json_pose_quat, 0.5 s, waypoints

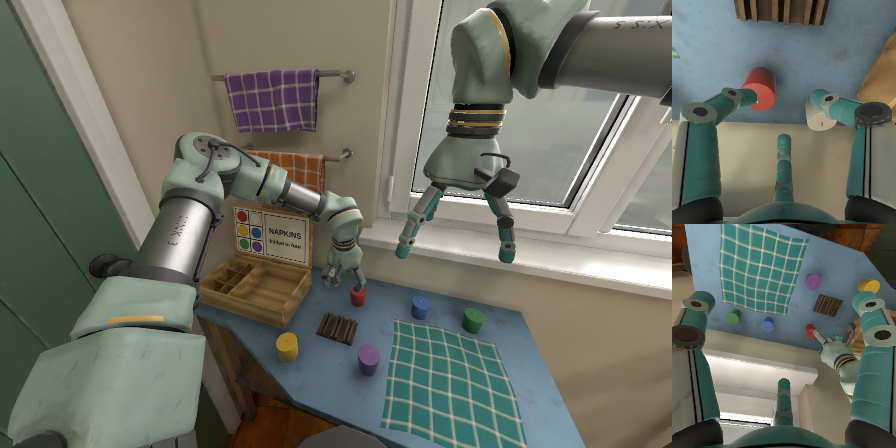R 446 81 368, 0 0 -100, 0 100 0, 142, tips 0 -82 147, 71 41 147, -71 41 147. L 540 313 94, 20 7 -98, -74 67 -11, 63, tips 0 40 147, 34 -20 147, -35 -20 147. Base. Head 34 28. Camera 102 53 551, 73 49 -47, 56 -83 0
{"right": {"position": [0.446, 0.081, 0.368], "rotation": [0.001, -0.001, -1.000, 0.000], "gripper": 0.142, "thumb": [0.000, -0.082, 0.147], "index": [0.071, 0.041, 0.147], "middle": [-0.071, 0.041, 0.147]}, "left": {"position": [0.540, 0.313, 0.094], "rotation": [0.106, -0.406, 0.907, -0.012], "gripper": 0.063, "thumb": [0.000, 0.040, 0.147], "index": [0.034, -0.020, 0.147], "middle": [-0.035, -0.020, 0.147]}, "base": [0.000, 0.000, 0.000], "head": [0.593, 0.486]}

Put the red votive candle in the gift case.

{"left": {"position": [0.561, 0.282, 0.070], "rotation": [0.108, -0.383, 0.917, -0.016], "gripper": 0.064}}
